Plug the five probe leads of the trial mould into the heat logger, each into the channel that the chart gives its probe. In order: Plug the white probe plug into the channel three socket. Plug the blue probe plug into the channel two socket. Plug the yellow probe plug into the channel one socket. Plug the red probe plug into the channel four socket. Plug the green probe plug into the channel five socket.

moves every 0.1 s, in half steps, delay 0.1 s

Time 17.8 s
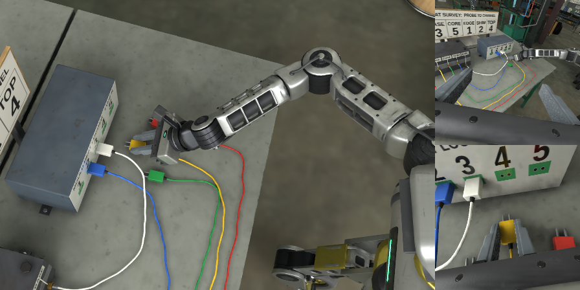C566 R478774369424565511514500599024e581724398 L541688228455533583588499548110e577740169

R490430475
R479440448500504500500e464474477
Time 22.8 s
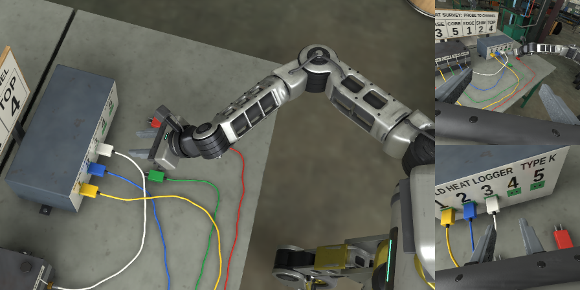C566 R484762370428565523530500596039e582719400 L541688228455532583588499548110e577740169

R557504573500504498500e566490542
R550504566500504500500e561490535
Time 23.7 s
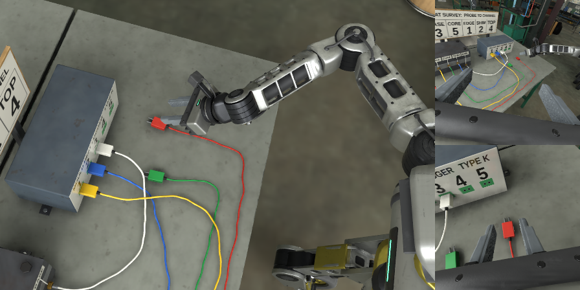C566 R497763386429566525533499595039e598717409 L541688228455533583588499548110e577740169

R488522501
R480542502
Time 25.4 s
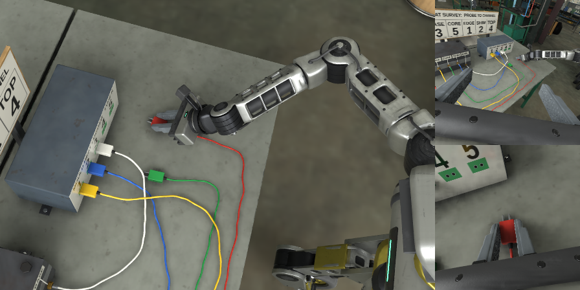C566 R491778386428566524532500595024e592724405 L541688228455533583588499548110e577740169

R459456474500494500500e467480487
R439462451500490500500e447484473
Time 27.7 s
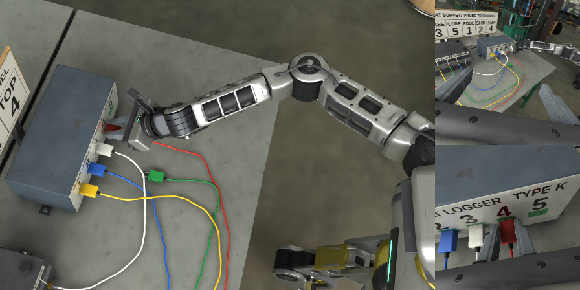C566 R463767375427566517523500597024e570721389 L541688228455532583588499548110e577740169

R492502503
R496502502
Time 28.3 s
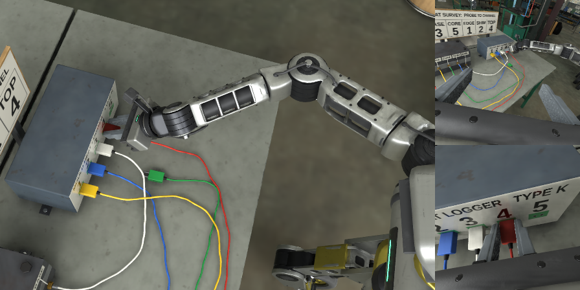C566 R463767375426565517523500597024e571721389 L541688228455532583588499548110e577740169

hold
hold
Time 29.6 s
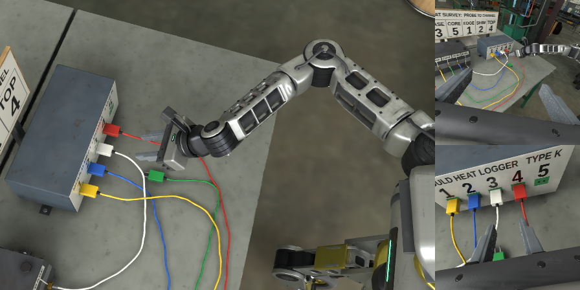C566 R487762358426565515520500598038e581720399 L541688228455533583588499548110e577740169

R549504461
R528504477
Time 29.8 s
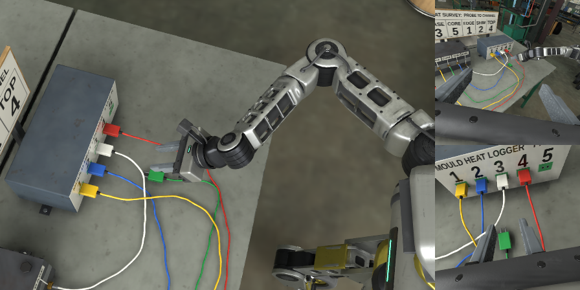C566 R495762352426566515519500598038e582721399 L541688228455533583588499548110e577740169

R511502491498498498500
hold
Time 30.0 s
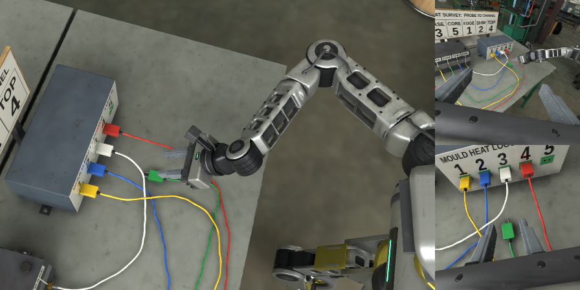C566 R497763351426566515519500598038e582721400 L541688228455533583588499548110e577740169

R500500500500500500500
hold
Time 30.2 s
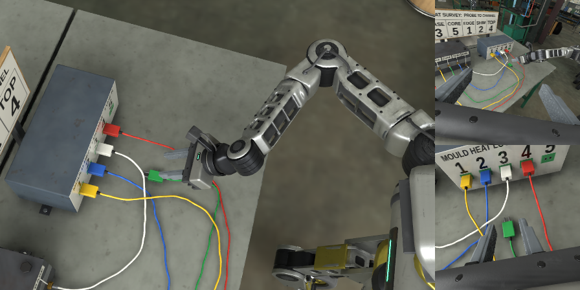C566 R497763351426566514519500598038e582721400 L541688228455533583588499548110e577740169

hold
R490518501
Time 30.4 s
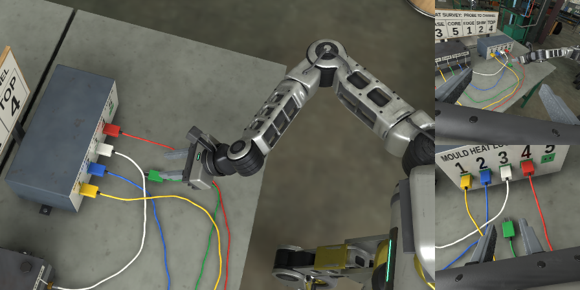C566 R497763351426566514519500598038e582721400 L541688228455533583588499548110e577740169

R482536500e489510489
R476554498e484516483
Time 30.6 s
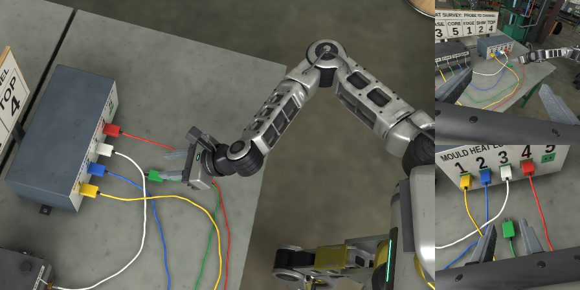C566 R495766351426566514519500598038e581722398 L541688228455533583588499548110e577740169

R474562496
R482554500
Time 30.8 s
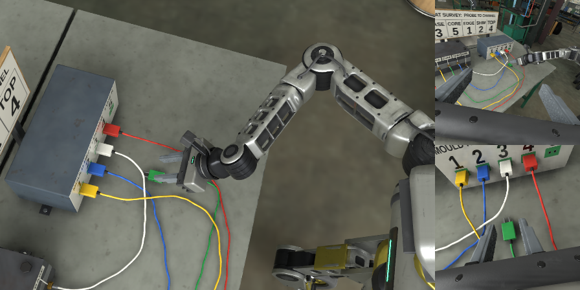C566 R493771351426566514519500598038e579725396 L541688228455533583588499548110e577740169

R490536501
R496518500
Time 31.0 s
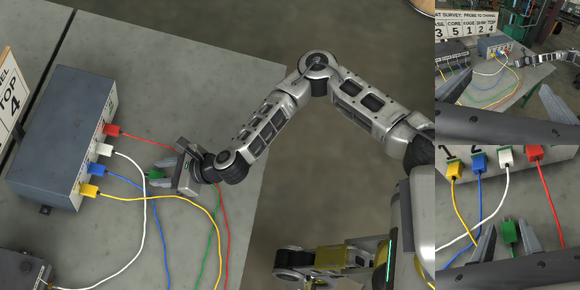C566 R491777351426566514519500598038e579727395 L541688228455533583588499548110e577740169

hold
hold
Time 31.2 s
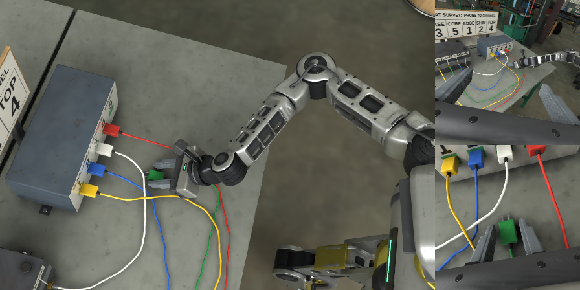C566 R490778351426566514519500598038e579727395 L541688228455533583588499548110e577740169

R502500500500500500462
hold
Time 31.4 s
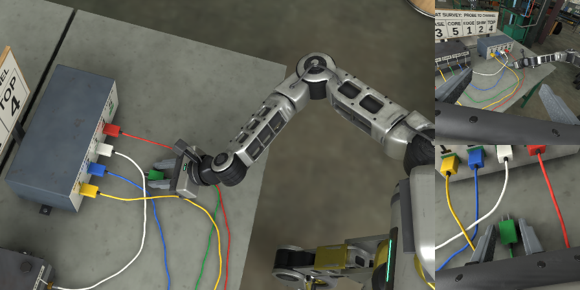C566 R491778351426566514519500598038e579727395 L541688228455533583588499548110e577740169

R500500500
hold
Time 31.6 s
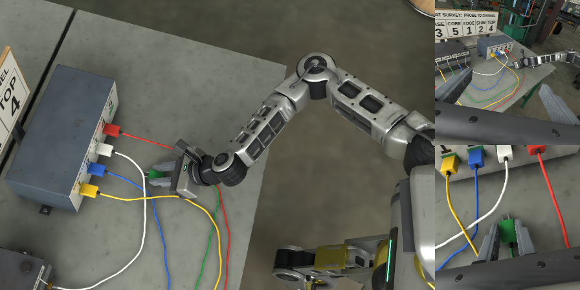C566 R491778351426566514519500598024e579728395 L541688228455533583588499548110e577740169

hold
hold
R510484499
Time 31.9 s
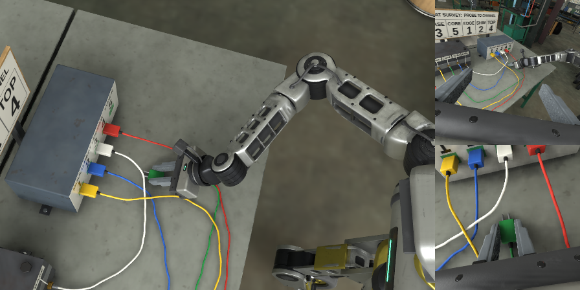C566 R491778351426566514519500598024e579728395 L541688228455533583588499548110e577740169

R520466498
R523450508
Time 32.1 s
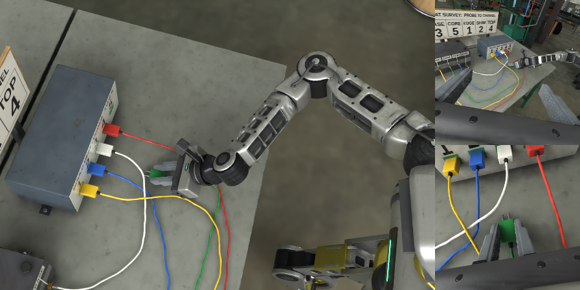C566 R493775351426566514519500598024e580726396 L541688228455533583588499548110e577740169

R516446523
R494456547500502500500
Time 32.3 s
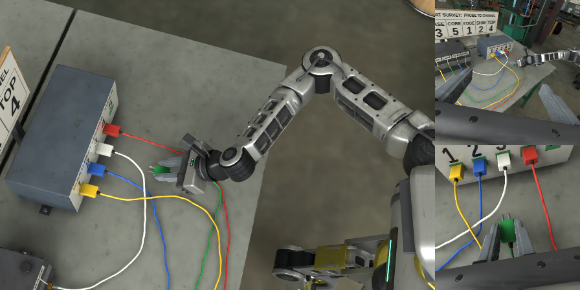C566 R495769353426566514519500598024e582723399 L541688228455533583588499548110e577740169

R470470571500504500500e516474517
R453480585e511474513
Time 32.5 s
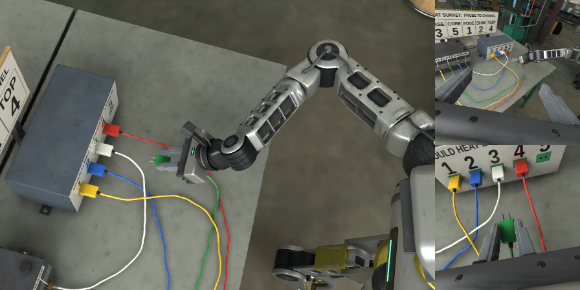C566 R492765360426566515520500598024e584721401 L541688228455532583588499548110e577740169

R450484587500502500500
R448486587500504500500
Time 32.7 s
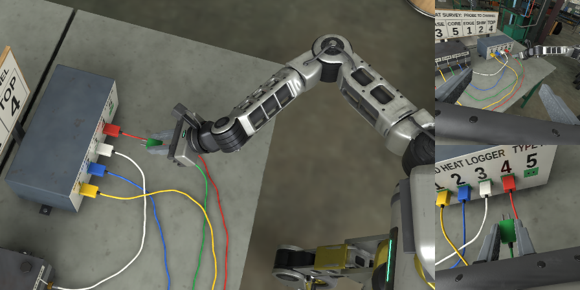C566 R485763372427566516521500598024e585718402 L541688228455532583588499548110e577740169

R447488583
R450502569500502500500
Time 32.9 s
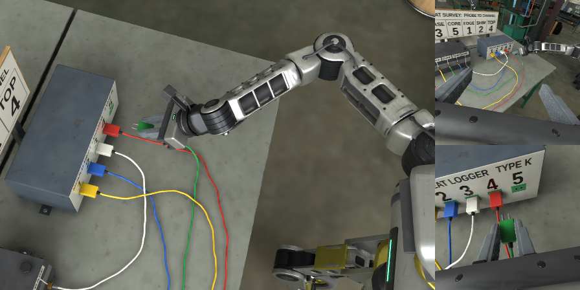C566 R479763381427566517523500597024e585717402 L541688228455533583588499548110e577740169

R452514548
R462524527
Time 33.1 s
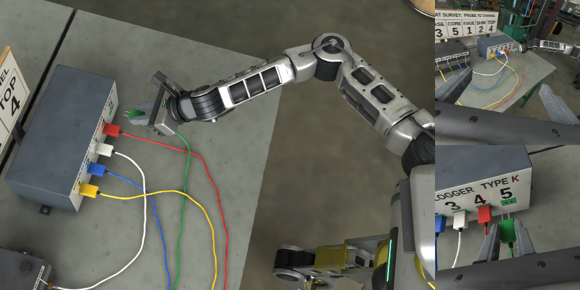C566 R474764386427566517523500597024e582718400 L541688228455533583588499548110e577740169

R473526510
R486518503
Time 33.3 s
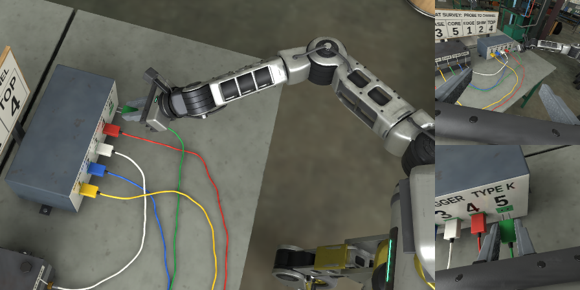C566 R472767387427566517523500597024e580719398 L541688228455533583588499548110e577740169

hold
hold
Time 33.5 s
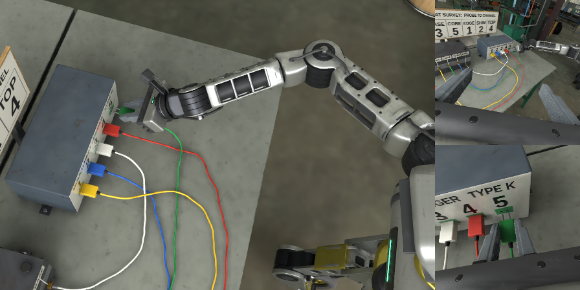C566 R471767387427566517523500597024e580720398 L541688228455533583588499548110e577740169

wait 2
R496500498
R492500499
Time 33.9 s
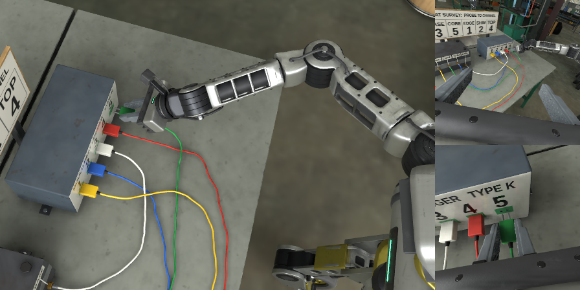C566 R471768387427566517523500597024e579720398 L541688228455533583588499548110e577740169

R488500501
R488500503
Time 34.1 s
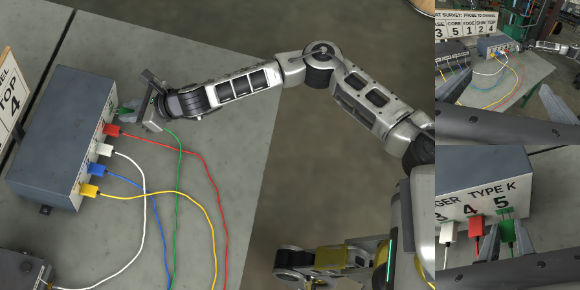C566 R470768387427566517523500597024e578720397 L541688228455533583588499548110e577740169

R490498503
R490498503
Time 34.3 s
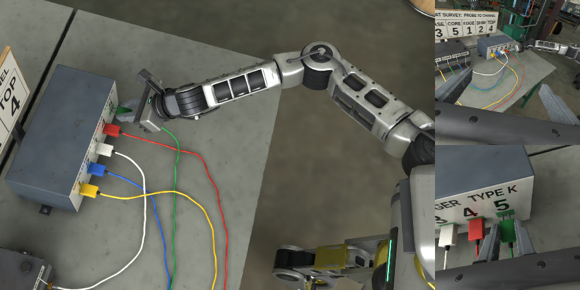C566 R469767387427566517523500597024e578720396 L541688228455533583588499548110e577740169

R488500503
R486500503
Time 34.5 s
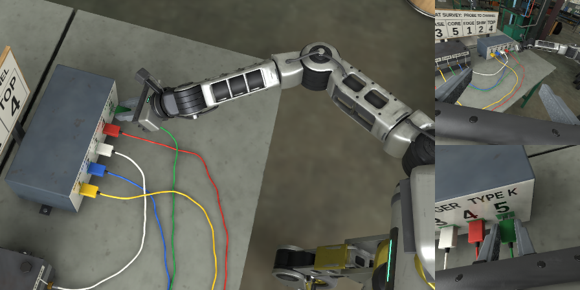C566 R468767387427566517523500597024e577720396 L541688228455533583588499548110e577740169

R486500503
R486500503
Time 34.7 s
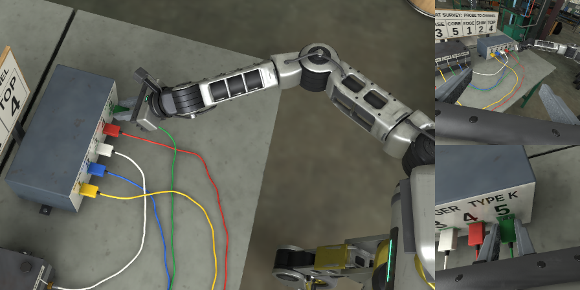C566 R467767387427567517523500597024e576720395 L541688228455532583588499548110e577740169

R482500504
R482500504
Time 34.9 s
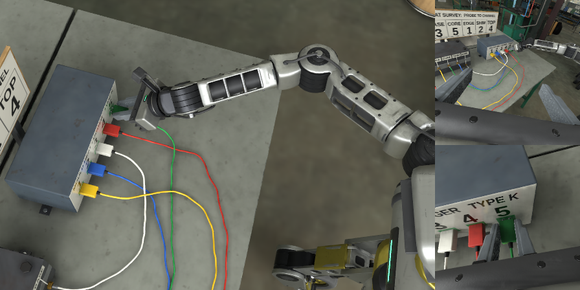C566 R467767388428567517523500597024e575720394 L541688228455532583588499548110e577740169

R492500501
R496500500
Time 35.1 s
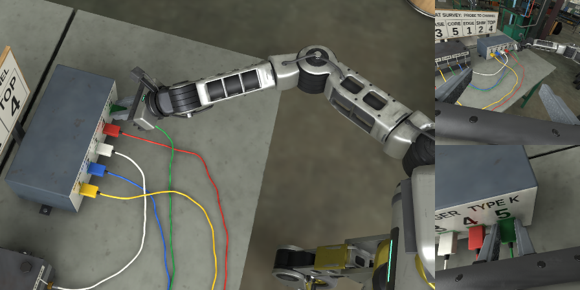C566 R466767388428567517523500597024e575720394 L541688228455532583588499548110e577740169

R500500500
Re500494502
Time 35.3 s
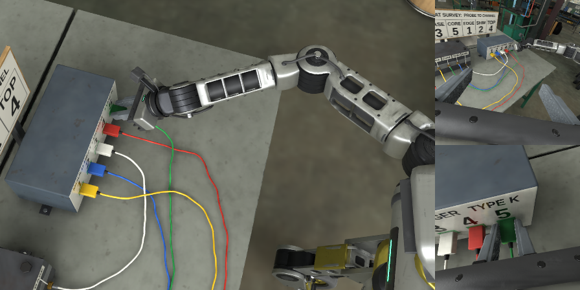C566 R466767388427567517523500597024e576720395 L541688228455533583588499548110e577740169

hold
hold
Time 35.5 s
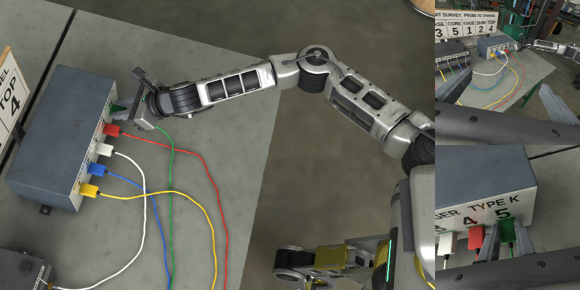C566 R466767388427566517523500597024e575719395 L541688228455533583588499548110e577740169

R500500500500500500515
hold
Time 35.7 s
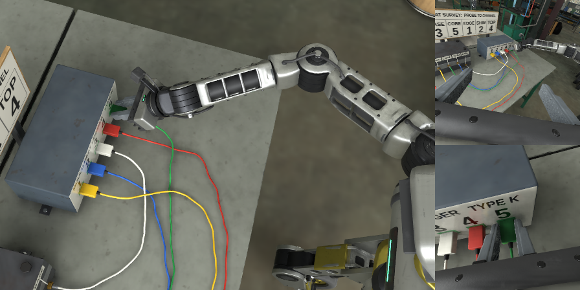C566 R466767388427566517523500597024e575719395 L541688228455533583588499548110e577740169

hold
hold
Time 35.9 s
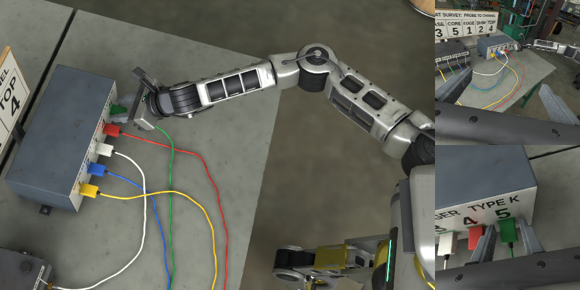C566 R466767388427566517523500597039e576719395 L541688228455533583588499548110e577740169

hold
R506490497
R516476495
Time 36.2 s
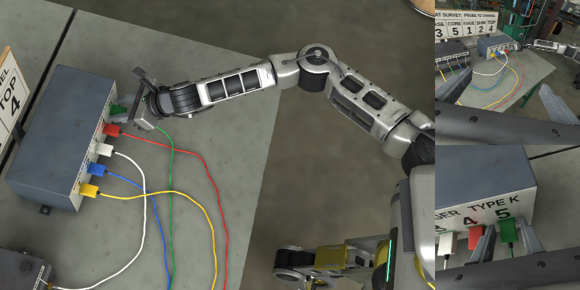C566 R466767388427566517523500597039e576719395 L541688228455533583588499548110e577740169

R531462489
R544454480
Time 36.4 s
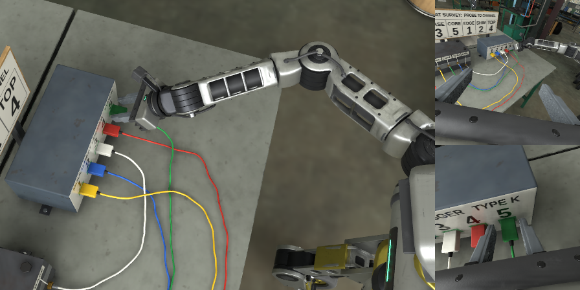C566 R469764387427566517523500597039e578717397 L541688228455533583588499548110e577740169

R553452469
R561452460
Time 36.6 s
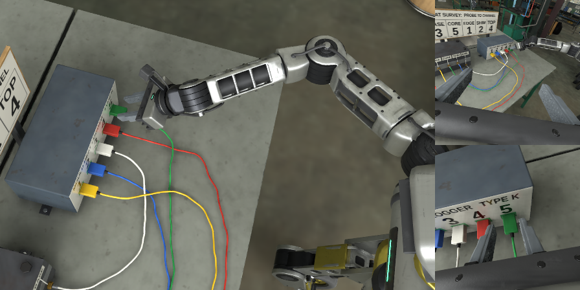C566 R476757383427566517523500597039e582715401 L541688228455533583588499548110e577740169

R559456461
R553460465
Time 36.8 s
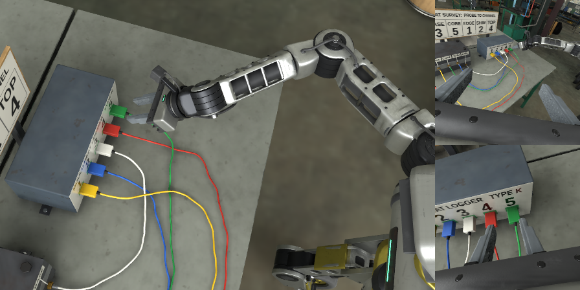C566 R482752379427566517523500597039e586713403 L541688228455532583588499548110e577740169

R542470472
R528482481e511486507
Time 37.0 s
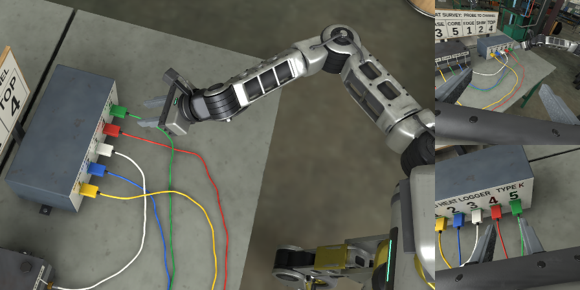C566 R487749375427566517523500597039e588712405 L541688228455532583588499548110e577740169

R513492491
R504496498500500500500
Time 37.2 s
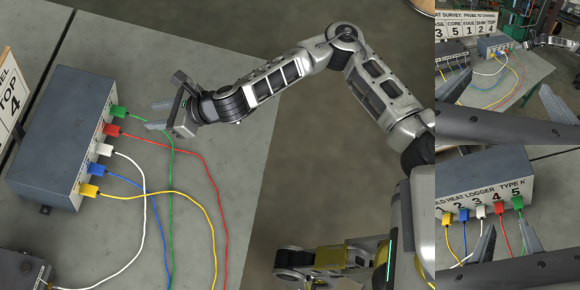C566 R489748374427566517523500597039e589711405 L541688228455532583588499548110e577740169

hold
hold
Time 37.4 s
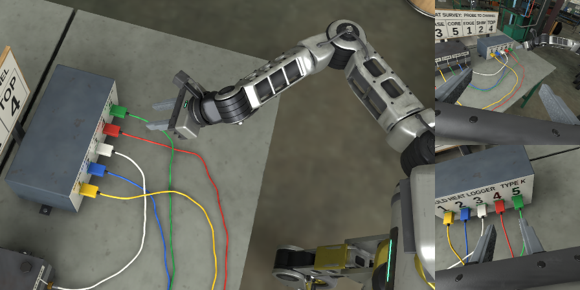C566 R489747374427566517523500597039e589711405 L541688228455532583588499548110e577740169

hold
hold
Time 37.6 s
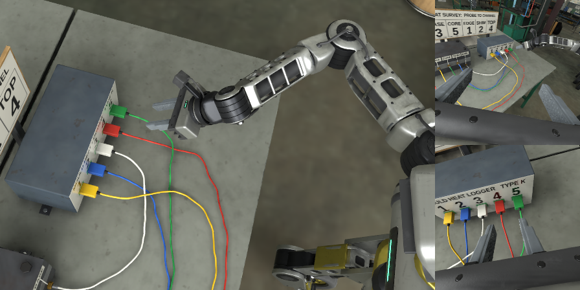C566 R489747374427566517523500597039e589711405 L541688228455533583588499548110e577740169

hold
hold
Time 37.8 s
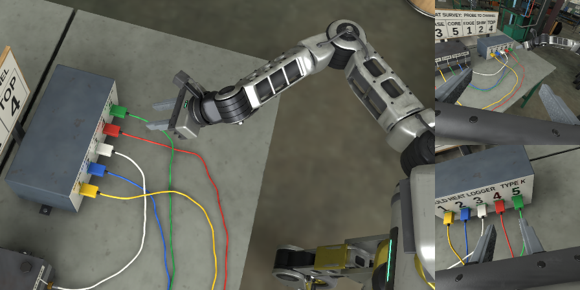C566 R489747374427566517523500597039e589711405 L541688228455533583588499548110e577740169

hold
hold
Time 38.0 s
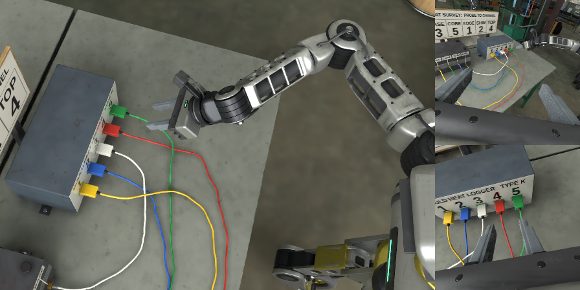C566 R489747374427566517523500597039e589711405 L541688228455533583588499548110e577740169

done
